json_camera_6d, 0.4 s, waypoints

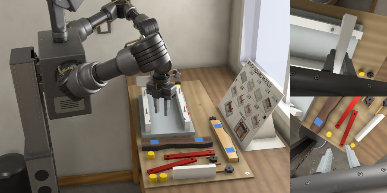R 66 58 1575, 4 89 45, 82 23 -52, 34. L 39 -90 2090, 4 89 45, -4 -45 89, 19. Base. Camera 1904, -4 -89 -45
{"right": {"position": [0.066, 0.058, 1.575], "rotation": [0.569, -0.389, 0.725, 0.822, 0.229, -0.522], "gripper": 0.034}, "left": {"position": [0.039, -0.090, 2.090], "rotation": [-0.998, 0.051, -0.024, -0.044, -0.448, 0.893], "gripper": 0.019}, "base": [0.000, 0.000, 0.000]}

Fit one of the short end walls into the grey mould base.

{"right": {"position": [0.067, 0.059, 1.574], "rotation": [0.569, -0.389, 0.725, 0.822, 0.229, -0.522], "gripper": 0.034}, "left": {"position": [0.084, -0.079, 2.143], "rotation": [-0.998, 0.056, -0.030, -0.052, -0.454, 0.890], "gripper": 0.000}, "base": [0.000, 0.000, 0.000]}
